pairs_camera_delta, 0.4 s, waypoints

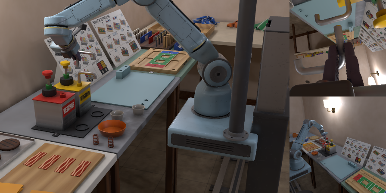R -261 -152 1507, 23 46 86, -93 -17 34, 10. Base. Camera 688, -1 -93 -38

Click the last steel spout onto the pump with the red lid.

position x=-38 y=+26 z=-46 rotation rx=+8.0 ry=+0.5 rz=-4.8 grip=-10 | base forward=+0 left=+0 turn_left=+0.0
